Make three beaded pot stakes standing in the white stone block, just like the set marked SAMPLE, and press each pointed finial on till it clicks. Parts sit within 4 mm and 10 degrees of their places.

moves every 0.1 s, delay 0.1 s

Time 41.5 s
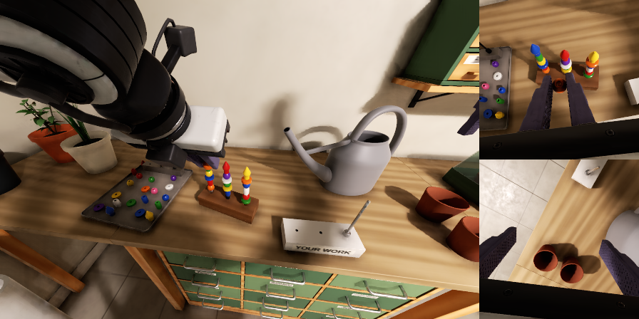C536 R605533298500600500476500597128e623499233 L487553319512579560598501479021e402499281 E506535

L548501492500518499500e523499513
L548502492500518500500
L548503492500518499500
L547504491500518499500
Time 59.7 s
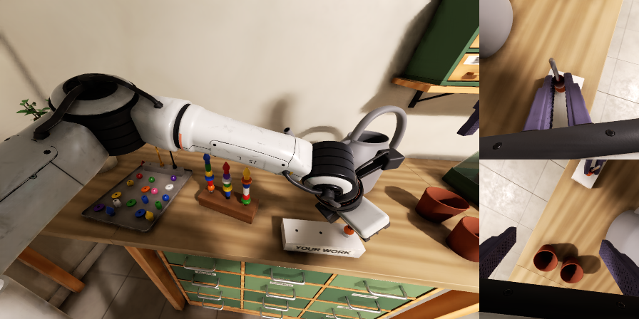C536 R605533298500600500476500597128e623499233 L570589307558579521534500406016e458520301 E506535

hold
hold
hold
hold
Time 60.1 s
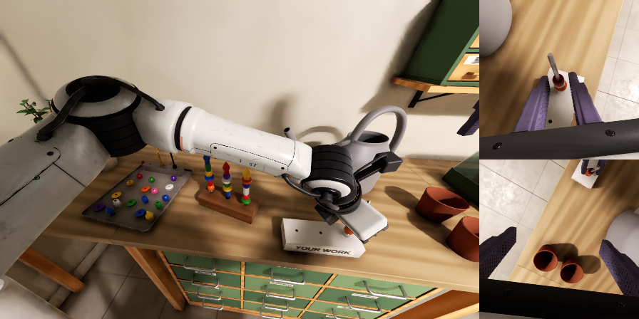C536 R605533298500600500476500597128e623499233 L570590307558579521534500406030e458520301 E506535

hold
hold
hold
L494494498
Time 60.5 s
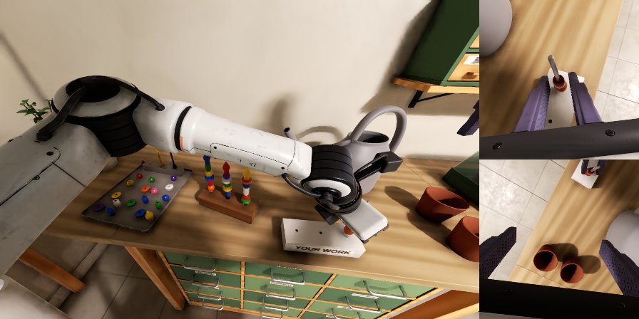C536 R605533298500600500476500597128e623499233 L570590307558579521534500406030e458520301 E506535

L486487495
L478480492
L472476491500499500500
L466472495500494500500
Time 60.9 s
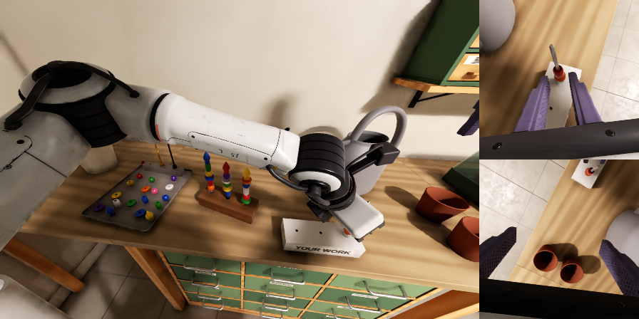C536 R605533298500600500476500597128e623499233 L563583304558579521534500406030e452517301 E506535

L462470500500490501500e469474491
L462471505500486501500e471474488
L462474509499483501509e474477487
L462475511499481500500
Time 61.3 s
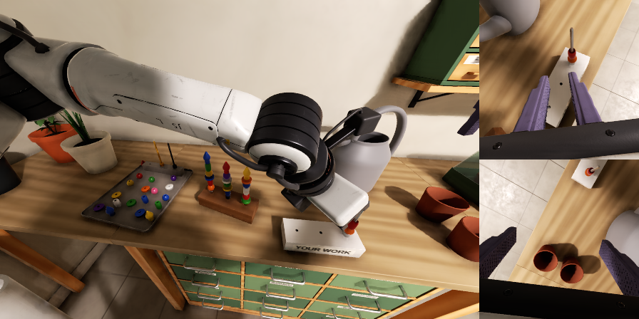C536 R606533298500600500476500597128e623499233 L546570305554579531549500413030e439506298 E506535

L461475510500481500500
L460477510500482501500
L459480511500481501500
L458484511500481501500
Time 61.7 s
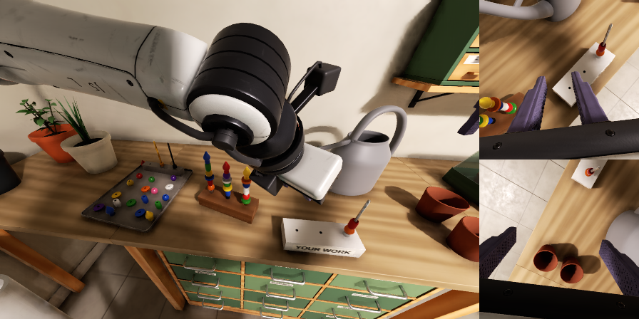C536 R605533298500600500476500597128e623499233 L529560309544578544571500430039e427498292 E506535

L457486510499481501500e478488484
L456489511500481500500e478489484
L455492511500481500500e478493486
L454496511500482501500e479497487
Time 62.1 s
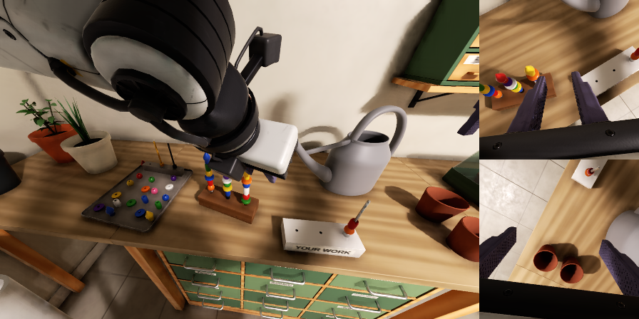C536 R605533298500600500476500597128e623499233 L510554314530578555588499453039e417494285 E506535

L454498510500482501500e479499487
L454499510500481501500e480500488
L453501510500481501500e480502489
L454503510500482501500e481503490
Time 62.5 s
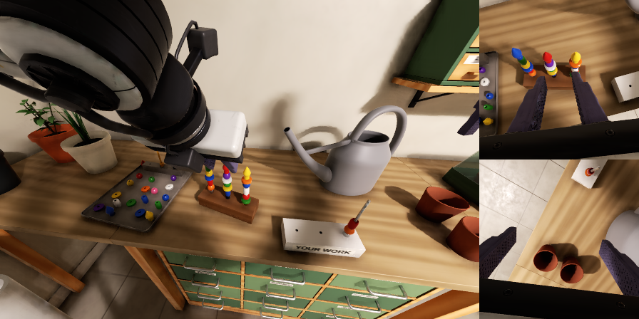C536 R605533298500600500476500597128e623499233 L490553318513579560598500479039e407493279 E506535

L455505509500482501500e483504491
L456508508500481500500e485505493
L458511507500481500500e487506495
L459514507500482501500e489507497
